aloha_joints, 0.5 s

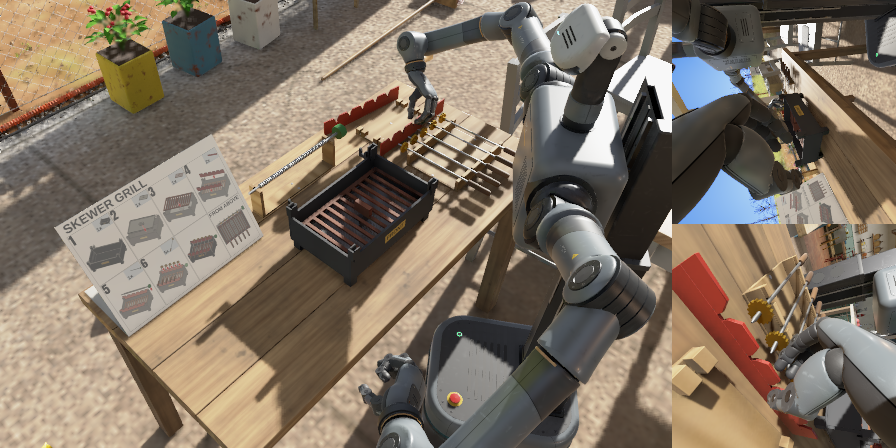R joints 30 93 -67 66 -40 96 -12, 384 -492 54, 26 43 -87, -85 52 0, 24, tips 17 27 124, 25 67 125, 6 67 124, -14 68 121. L joints 22 125 -75 83 8 100 -21, 359 523 261, 67 -48 -57, 56 83 -4, 34, tips 17 -22 123, 26 -72 125, 6 -72 125, -13 -40 66. Torso joints 611. Base. Camera 322 1004 1165, 14 -66 -73, -98 -20 -1
[0.381, 2.182, -1.304, 1.445, 0.144, 1.749, -0.375, 0.36, 0.017, -0.022, 0.123, 0.026, -0.072, 0.125, 0.006, -0.072, 0.125, -0.013, -0.040, 0.066, 0.517, 1.618, -1.170, 1.144, -0.692, 1.669, -0.201, 0.25, 0.017, 0.027, 0.124, 0.025, 0.067, 0.125, 0.006, 0.067, 0.124, -0.014, 0.068, 0.121, 0.611, 0.000, 0.000, 0.000]

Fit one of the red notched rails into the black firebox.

[0.381, 2.181, -1.304, 1.444, 0.143, 1.749, -0.375, 0.36, 0.017, -0.021, 0.123, 0.026, -0.072, 0.125, 0.006, -0.072, 0.124, -0.013, -0.040, 0.066, 0.524, 1.551, -1.204, 1.106, -0.703, 1.623, -0.210, 0.25, 0.017, 0.026, 0.123, 0.025, 0.067, 0.125, 0.006, 0.068, 0.124, -0.015, 0.067, 0.121, 0.611, 0.000, 0.000, 0.000]
